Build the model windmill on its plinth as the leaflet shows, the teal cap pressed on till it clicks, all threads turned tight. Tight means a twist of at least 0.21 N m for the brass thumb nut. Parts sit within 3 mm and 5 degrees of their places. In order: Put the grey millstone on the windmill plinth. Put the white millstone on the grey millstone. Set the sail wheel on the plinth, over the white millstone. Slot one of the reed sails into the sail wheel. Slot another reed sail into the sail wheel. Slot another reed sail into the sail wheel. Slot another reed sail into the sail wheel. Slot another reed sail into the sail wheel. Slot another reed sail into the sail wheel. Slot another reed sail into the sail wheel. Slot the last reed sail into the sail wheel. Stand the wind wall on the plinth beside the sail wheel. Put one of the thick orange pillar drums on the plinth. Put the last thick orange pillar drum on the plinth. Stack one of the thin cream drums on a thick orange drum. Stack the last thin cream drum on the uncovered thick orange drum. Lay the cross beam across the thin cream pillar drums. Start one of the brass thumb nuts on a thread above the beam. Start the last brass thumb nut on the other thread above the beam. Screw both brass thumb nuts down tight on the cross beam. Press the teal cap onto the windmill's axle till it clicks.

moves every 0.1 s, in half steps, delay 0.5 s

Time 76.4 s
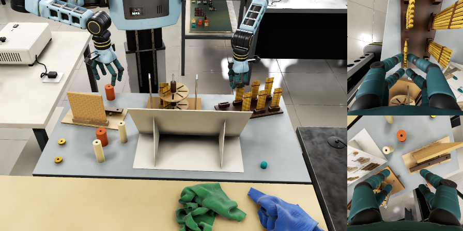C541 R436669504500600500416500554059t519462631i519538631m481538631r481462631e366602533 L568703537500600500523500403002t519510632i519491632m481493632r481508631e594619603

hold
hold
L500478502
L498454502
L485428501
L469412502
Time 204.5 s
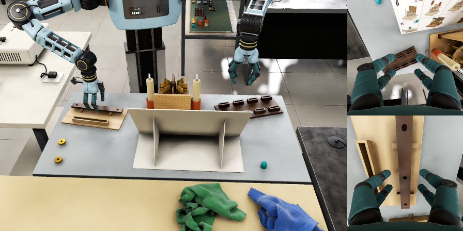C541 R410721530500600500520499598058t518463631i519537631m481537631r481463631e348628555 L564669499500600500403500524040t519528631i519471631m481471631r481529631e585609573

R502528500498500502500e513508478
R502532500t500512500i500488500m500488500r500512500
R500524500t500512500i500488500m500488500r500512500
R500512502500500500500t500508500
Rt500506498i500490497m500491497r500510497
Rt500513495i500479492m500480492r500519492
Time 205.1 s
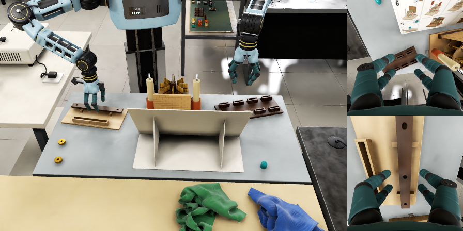C541 R411722529500600500520500598054t518465631i519535631m481535631r481465631e349629554 L564669499500600500403500524040t519528631i519471631m481471631r481529631e585609573

Rt500521490i500468484m500469484r500530484
Rt500522490i500468483m500468484r500531484
Ri500468483
Rt500520491
hold
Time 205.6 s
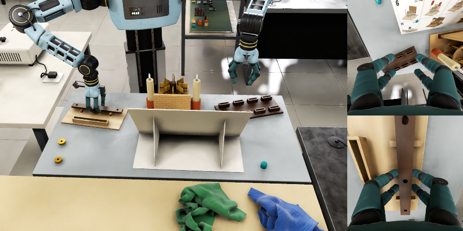C541 R411726529500600500520500598023t519481631i519520631m481520630r481481630e350630551 L564669499500600500403500524040t519528631i519471631m481471631r481529631e585609573

hold
R502476502
R504450499
R516412493500498500500
R529384485500496500500
R549368477500494500500
R567366471500494500500
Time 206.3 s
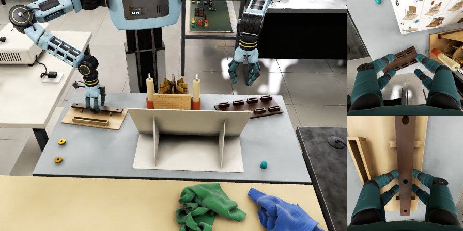C541 R411726529500600500520500598021t519482630i519520631m481519630r481482630e350630551 L564669499500600500403500524040t519528631i519471631m481471631r481529631e585609573

R586374466502494500500
R600382467502494500500e562478404
R614394470500492500500e583468392
R623402476500492500500e597468393
R634414484500492500500e615470396
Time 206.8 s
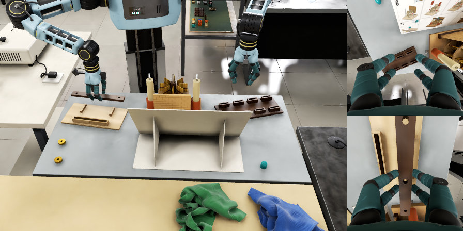C541 R417705526500600499518501598021t519482630i519520631m481519630r481482630e349626553 L564669499500600500403500524040t519528631i519471631m481471631r481529631e585609573

R640424493500494498500e629472407 Le498498498
R648438503500494498500
R651452512500494498500
R653466522500494498500
R653476533498494498500
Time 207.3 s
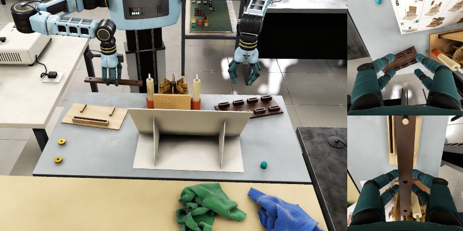C541 R440681519499600500513501599021t519482630i519520631m481519630r481482630e362620534 L564669499500600500403500524040t519528631i519471631m481471631r481529631e585609573

R649488540498494498500
R638496544
R609502538
R578504530499498496500
R541510518
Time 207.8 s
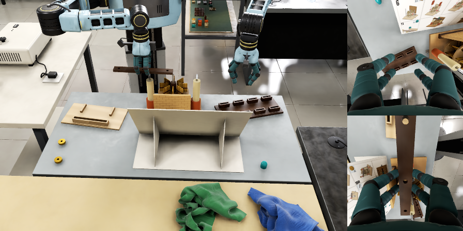C541 R472670520499600500508500600021t519482630i519520631m481519630r481482630e392615517 L564669499500600500403500524040t519528631i519471631m481471631r481529631e585609573

R516514509
R502516502
R498514500
R498510502
R498508502
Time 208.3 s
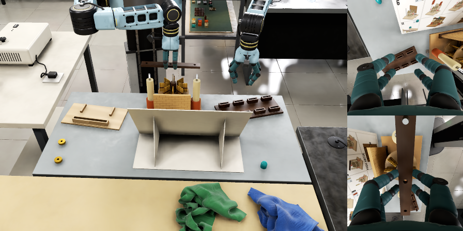C541 R498670528499600500506500600021t519482630i519520631m481519630r481482630e422615516 L564669499500600500403500524040t519528631i519471631m481471631r481529631e585609573

R497506504
hold
R498502502
Rt500519492i500467482m500468483
hold
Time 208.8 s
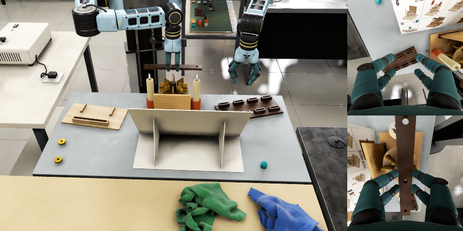C541 R498673528500600500506500600021t519482630i519520631m481519630r481482630e423616516 L564669499500600500403500524040t519528631i519471631m481471631r481529631e585609573

hold
hold
hold
R495498503
R493498503
hold
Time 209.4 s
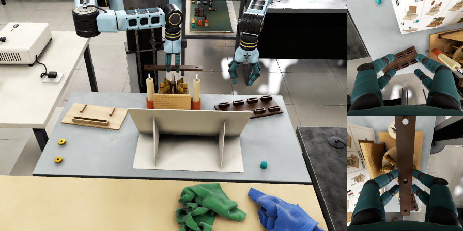C541 R498673528500600500506500600021t519482630i519519631m481519630r481482630e423617516 L564669499500600500403500524040t519528631i519471631m481471631r481529631e585609573

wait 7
R498500489502498500500
R498502479504498501500
R499504473
R499504473
R499504484502500498500
R497504493
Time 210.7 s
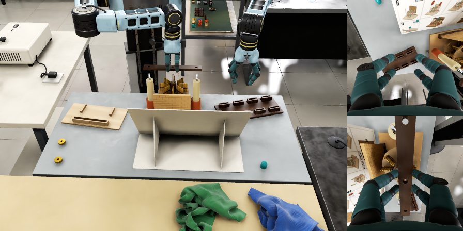C541 R498673528500600500506500600021t519482630i519519631m481519630r481482630e422617516 L564669499500600500403500524040t519528631i519471631m481471631r481529631e585609573

R498504500
R498506502
R498506502
R498508502
R498514502
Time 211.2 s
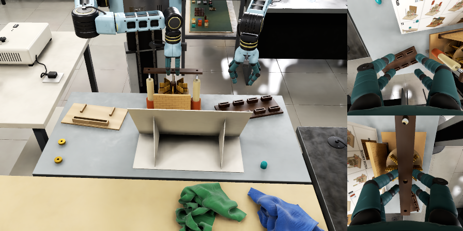C541 R498674523500600502505498600021t519482630i519519631m481519630r481482630e422618516 L564669499500600500403500524040t519528631i519471631m481471631r481529631e585609573

R498522502
R496528501
R496530501
R498528502
R498526502
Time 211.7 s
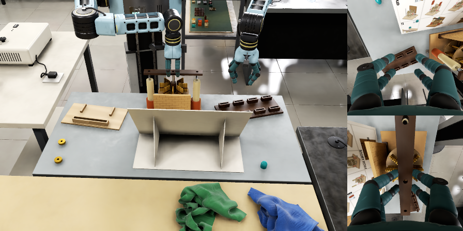C541 R498676523500600503505497600021t519482630i519519631m481519630r481481630e422619516 L564669499500600500403500524040t519528631i519471631m481471631r481529631e585609573

R497518504
hold
hold
hold
R498498502t500515494i500474487m500475488r500523490
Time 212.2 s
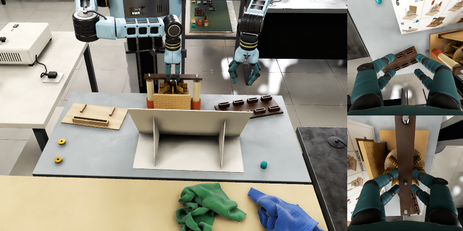C541 R498682523500600503505497600021t519482630i519519631m481519630r481482630e422621516 L564669499500600500403500524040t519528631i519471631m481471631r481529631e585609573

Rt500505499i500491497m500491497r500508498
R498494502t500499500i500501500m500501500r500499500
R498490502t500497500i500503500m500503500r500497500
R496478499500498500500t500495500i500505500m500505500r500495500
R489468496500494500500t500493500i500507500m500507500r500493500
R465466481500486500500
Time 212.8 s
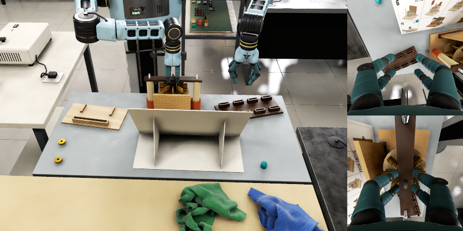C541 R498684523500600502505498600021t519482630i519519631m481519630r481481630e422622516 L564669499500600500403500524040t519528631i519471631m481471631r481529631e585609573

R436472463500478500500i500503500
R407486443500470500500
R387500431498462500500
R376514424498456502500t500499500
R373522423500450502500
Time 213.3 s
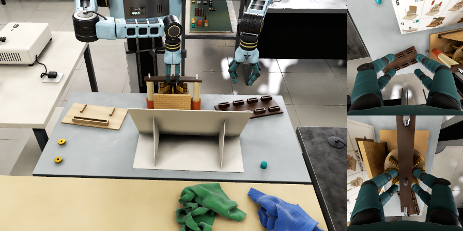C541 R497680523500600502502498600035t519475630i519526631m481526631r481475631e420620515 L564669499500600500403500524040t519528631i519471631m481471631r481529631e585609573

R374530426500448502500
R374536426500446502500
R376540428498444502500t500500501e414508530
R376544428498442500500e420506533
R378546429498442500500
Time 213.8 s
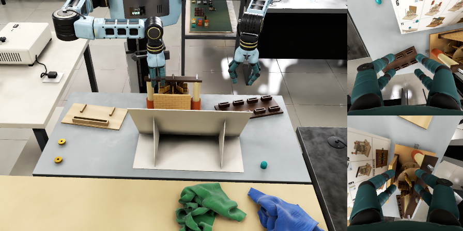C541 R479678511500600502480498598039t519472630i519528631m481528631r481472631e403619515 L564669499500600500403500524040t519528631i519471631m481471631r481529631e585609573

R377550431498442500500
R377552431498442502500
R379556433498442502500
R381558433498442500500
R381562433498444500500
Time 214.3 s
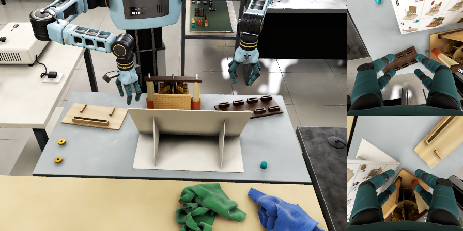C541 R453686494500600502443499582040t519472631i519528631m481528631r481472631e382621521 L564669499500600500403500524040t519528631i519471631m481471631r481529631e585608573

R382564436498446500500
R382566436498450500500
R384568438496452499500
R386570438496456499500
R391570443496462501500
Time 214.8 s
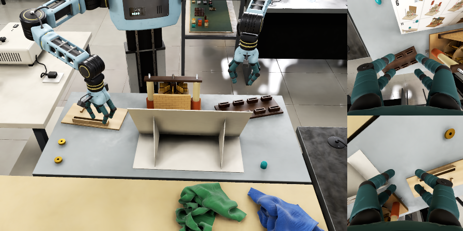C541 R426698479500600501414499550040t519472631i519528631m481528631r481472631e371625527 L564669499500600500403500524040t519528631i519471631m481471631r481529631e585609573

R400566447498468502500
R423554458498476502500
R447540471498484502500
R472524486
R491514494
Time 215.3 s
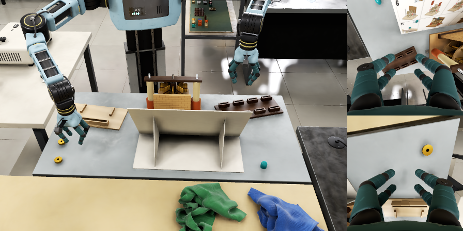C541 R401713464501600501401501515040t519472631i519528631m481528631r481472631e370631529 L564669499500600500403500524040t519528631i519471631m481471631r481529631e585609573

R500508500
R502504502498500500500
R502500502
hold
hold
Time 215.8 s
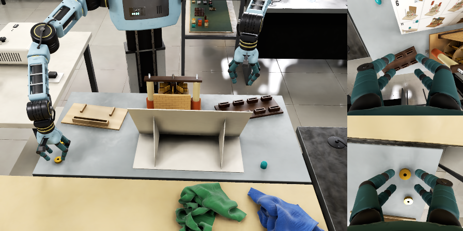C541 R385724455500600501400500498040t519472631i519528631m481528631r481472631e378638526 L564669499500600500403500524040t519528631i519471631m481471631r481529631e585609573

hold
hold
R504496503
hold
hold
R501498504
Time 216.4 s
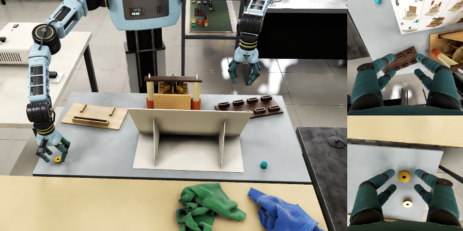C541 R385725455500600500400500498040t519472631i519528631m481528631r481472631e379639525 L564669499500600500403500524040t519528631i519471631m481471631r481529631e585609573

hold
R501498504
hold
R502504502t500505500i500495501m500496501r500504501
R502514502i500495501
R504524503t500505500i500495500m500496500r500504500
R503526505t500506500i500494500m500495500r500505500
R501522504t500506500i500494500m500495500r500505500
R501512504t500506500i500494500m500495500r500505500
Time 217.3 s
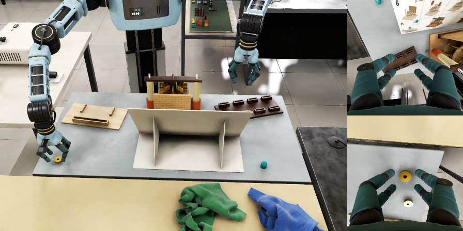C541 R385725455500600500400500498039t519472631i519528631m481528631r481472631e379639525 L564669499500600500403500524040t519528631i519471631m481471631r481529631e585609573

Rt500506500i500494500m500495500r500505500
Rt500506500i500494500m500495500r500505500
Rt500506500i500494500m500495500r500505500
Rt500506500i500494500m500495500r500505500
Rt500506500i500494500m500495500r500505500
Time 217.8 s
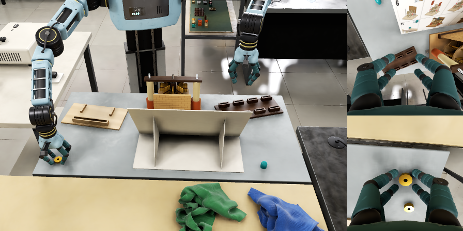C541 R385730455500600500400500498022t519481631i519519632m481521631r481479631e382642525 L564669499500600500403500524040t519528631i519471631m481471631r481529631e585609573

Rt500506500i500494500m500495500r500505500
Rt500501500i500493500m500499500r500505500
Rt500501499i500498499m500499499r500501499
Rt500506497i500491496m500492497r500508497
Rt500511495i500485492m500484493r500515493
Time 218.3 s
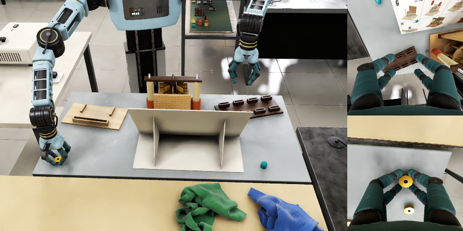C541 R386730455500600500400500498007t519489631i519512632m481515631r481485631e382642525 L564669499500600500403500524040t519528631i519471631m481471631r481529631e585609573

Rt500513493i500481489m500480490r500519490
Rt500509496i500487493m500488495r500512495
Ri500487493
Ri500488494m500492497r500509496
R501494504t499507497i500486493m500489495r500512494
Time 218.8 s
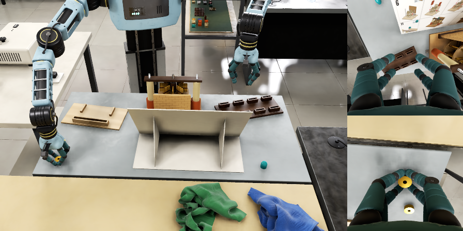C541 R385730455500600500400500498000t519494631i519507631m481512631r481489631e382642525 L564669499500600500403500524040t519528631i519471631m481471631r481529631e585609573

R503478505500494500500t499508496i500485492m500488494r500514493
R513456509500488500500t499509496i500483491m500487494r500515493
R537430520500474500500m500487493r500515492e458450506
R563414533500462500500e451442513
R591410547500450500500i500482490m500486493r500515492
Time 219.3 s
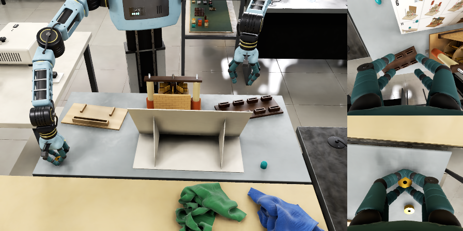C541 R385730455500600500400500498000t520498629i519504630m481506629r481493630e382642525 L564669499500600500403500524040t519528631i519471631m481471631r481529631e585609573

R607414554502442500500t498509495
R619422558502436500500
R623428559502432498500
R627434560502428498500
R626438562502424498500
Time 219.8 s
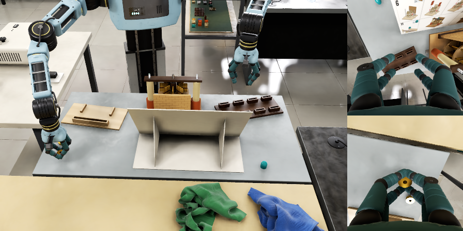C541 R393718458500600499402500481000t520499629i519504631m481505629r481494629e372632527 L564669499500600500403500524040t519528631i519471631m481471631r481529631e585609573

R628442562502422498500
R630446563502420500500e545480470
R632448563502418500500e556482466
R632448563502416500500e566482464
R630448563502418498500e575482464
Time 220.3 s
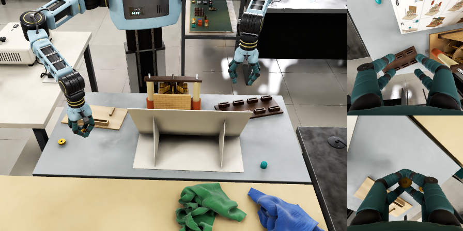C541 R415704469500600499419499442000t520499629i519504631m481505629r481494629e370626528 L564669499500600500403500524040t519528631i519471631m481471631r481529631e585609573

R630450565502418498500
R630452565500420498500
R630452565500420498500
R630454565500424500500
R630456563500426500500
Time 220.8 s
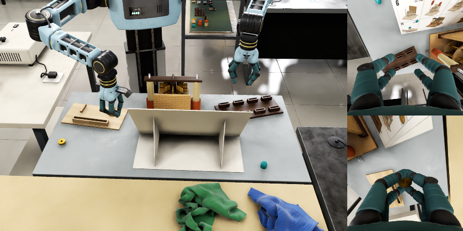C541 R443692482499600499466499406000t520499629i519504631m481505629r481494629e379622522 L564669499500600500403500524040t519528631i519471631m481471631r481529631e585608573

R630456563500430498500
R630456563500432498500
R628456564500438498500
R628458564500442498500
R622458561500450498500
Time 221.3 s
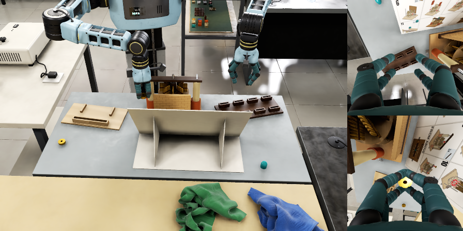C541 R475681497499600500531500405000t520499629i519504631m481505629r481494629e403618515 L564669499500600500403500524040t519528631i519471631m481471631r481529631e585609573

R613462557500456498500
R591470547498468498500
R565480533498480498500
R533496517498490498500
R513508507
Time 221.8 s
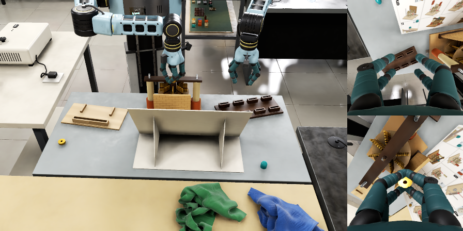C541 R503672510499600500572501430000t520499629i519504631m481505629r481494629e430615518 L564669499500600500403500524040t519528631i519471631m481471631r481529631e585609573

R500514502
R498514502
R498512502
R498510502
R496508501
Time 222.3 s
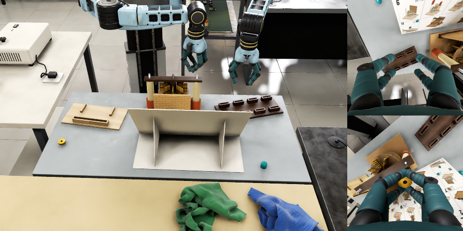C541 R520668518499600500584501445000t520499629i519505631m481505629r481494629e443614523 L564669499500600500403500524040t519528631i519471631m481471631r481529631e585609573

R496506501
R496504501
R497502504
R497502504
hold
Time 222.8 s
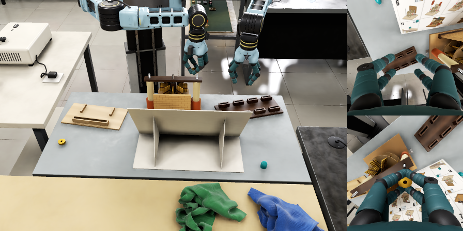C541 R520671518500600500584500446000t520499629i519505631m481505629r481494629e443615523 L564669499500600500403500524040t519528631i519471631m481471631r481529631e585609573

hold
hold
hold
hold
R502500511500500498500
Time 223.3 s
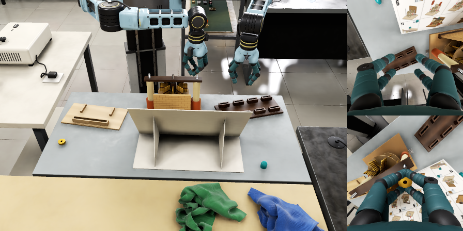C541 R520672518500600500584500446000t520499629i519505631m481505629r481494629e443616523 L564669499500600500403500524040t519528631i519471631m481471631r481529631e585609573

R507504518499500496500
R509506524
R510506522499500496500
R505506517
R502506509
R499506504
R498506502
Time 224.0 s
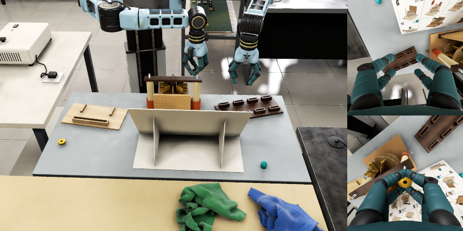C541 R521672520501600500584499446000t520499629i519505631m481505629r481494629e444616523 L564669499500600500403500524040t519528631i519471631m481471631r481529631e585609573

hold
R496506501
R496512501
R497520504
R497522504
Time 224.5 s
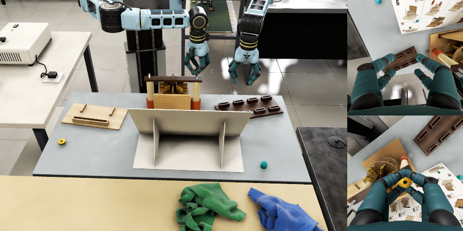C541 R522674522502600500584498446000t520499629i519505631m481505629r481494629e444617524 L564669499500600500403500524040t519528631i519471631m481471631r481529631e585609573

R498520502500502500500
R498512502500512498500
R498506502500526498500
R496500501500550500500
R496498501500574500500
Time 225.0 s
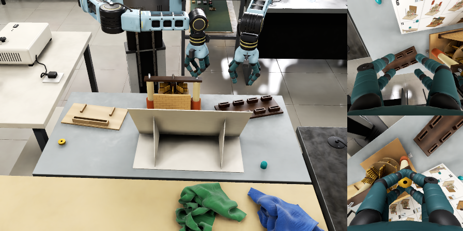C541 R522676522502600500584498446000t520499629i519505631m481505629r481494629e444618524 L564669499500600500403500524040t519528631i519471631m481471631r481529631e585609573

R496500501500602500500
R496500501500622500500
R496498501500634500500
R496498501500638500500
R496498501500640500500
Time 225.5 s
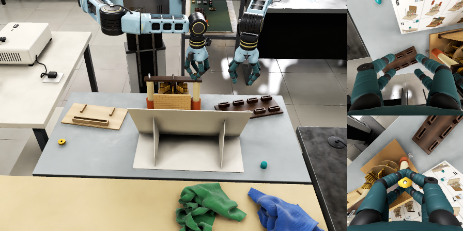C541 R522679522503600500576498435000t520499629i519505631m481505629r481494629e444619524 L564669499500600500403500524040t519528631i519471631m481471631r481529631e585609573

R496500501500640500500
R495500503500642500500
R495498503500640500500
R497500504500640502500
R497498504500640502500
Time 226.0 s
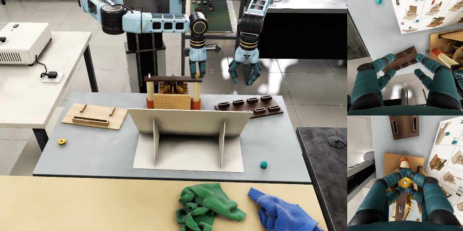C541 R522679522502600498498498400000t520499629i519505631m481505629r481494629e445619524 L564669499500600500403500524040t519528631i519471631m481471631r481529631e585609573

R497498504500640500500
R497500504500640500500
R497498504500640500500
R497498504500640500500
R498500502500640500500
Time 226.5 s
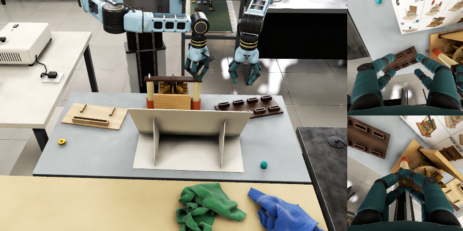C541 R522679522499600498412498452000t520498629i519504631m481505629r481494629e446618525 L564669499500600500403500524040t519528631i519471631m481471631r481529631e585609573

R498500502500640500500
R498498502500642500500
R498498502500642500500
R498498502500640500500
R498500502500640500500
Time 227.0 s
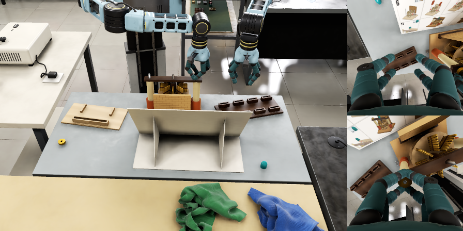C541 R522679522497600500415498552000t520499629i519505631m481505629r481494629e447618526 L564669499500600500403500524040t519528631i519471631m481471631r481529631e585609573

R498500502500640500500
R498498502500640500500
R498500502500640500500
R498500502500632500500
R498498502500594498500
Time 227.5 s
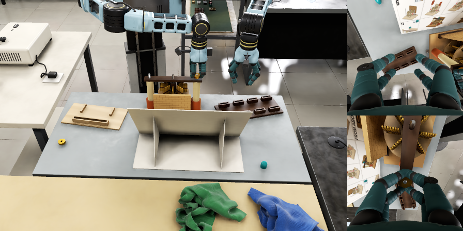C541 R522679522499600502514498599000t520499629i519505631m481505629r481494629e446617525 L564669499500600500403500524040t519528631i519471631m481471631r481529631e585609573

R498498502500550498500
hold
hold
hold
hold
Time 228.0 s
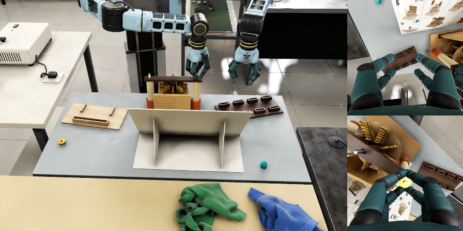C541 R522680522501600502588498548000t520498629i519505631m481505629r481494629e446616525 L564669499500600500403500524040t519528631i519471631m481471631r481529631e585609573

R498500502t499507496i500484491m500489494r500513493
R498498502t499497499i500497496m500500498r500502498
Rt499485502i500511500m500512502r500490501
Rt499483502i500517501m500516502r500486502
Rt499481502i500518501m500517503r500485502
Rt499490500m500510501r500489501
Rt499496500i500504500m500504500r500496500
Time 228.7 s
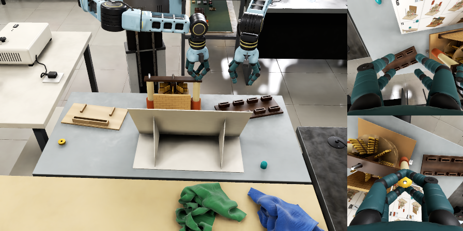C541 R522680522502600502596497528000t520499629i519504631m481505629r481494629e445616524 L564669499500600500403500524040t519528631i519471631m481471631r481529631e585609573

Rt500501500m500501500
Ri500499500m500499500r500501500
R496494501i500499500
R494486501
R490476500
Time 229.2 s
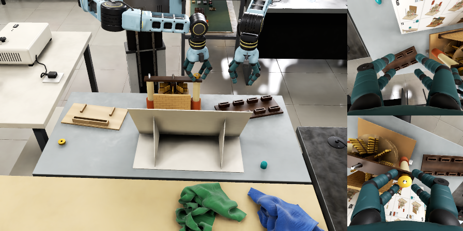C541 R522679522502600502596497528028t519478631i519522631m481522631r481478631e445616524 L564669499500600500403500524040t519528631i519471631m481471631r481529631e585609573

R469472494
R438474484
R402480470
R375492461
R360502458
R354510456502498502500
R353516458502490502500
